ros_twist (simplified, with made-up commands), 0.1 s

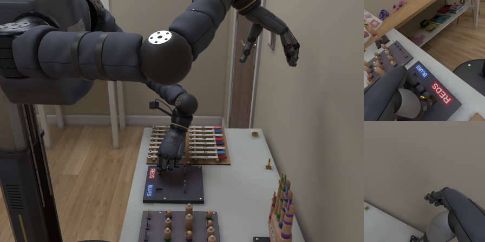R 608 -51 425, 0 0 -100, 100 0 0, 96, tips 15 -12 123, 21 106 124, 4 106 125, -13 107 122, -28 104 102. L 329 29 28, -18 8 -98, 22 98 4, 0, tips 16 -38 124, 17 -55 126, 7 -44 68, -10 -41 61, -22 -40 55. Camera 449 -951 699, -5 89 -45, 100 6 0

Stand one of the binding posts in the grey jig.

right_twist: {linear: {x: 0.000, y: 0.000, z: 0.000}, angular: {x: 0.00, y: 0.00, z: 0.00}}
right_gripper: {position: 0.096}
right_thumb: {thumb_x: 0.000, thumb_y: 0.000, thumb_z: 0.000}
right_index: {index_x: 0.000, index_y: 0.000, index_z: 0.000}
right_middle: {middle_x: 0.000, middle_y: 0.000, middle_z: 0.000}
right_ring: {ring_x: 0.000, ring_y: 0.000, ring_z: 0.000}
right_little: {little_x: 0.000, little_y: 0.000, little_z: 0.000}
left_twist: {linear: {x: -0.009, y: 0.009, z: -0.009}, angular: {x: -0.29, y: -0.30, z: 0.00}}
left_gripper: {position: 0.000}
left_thumb: {thumb_x: 0.000, thumb_y: 0.000, thumb_z: 0.000}
left_index: {index_x: 0.000, index_y: 0.000, index_z: 0.000}
left_middle: {middle_x: 0.000, middle_y: 0.000, middle_z: 0.000}
left_ring: {ring_x: 0.000, ring_y: 0.000, ring_z: 0.000}
left_little: {little_x: 0.000, little_y: 0.000, little_z: 0.000}
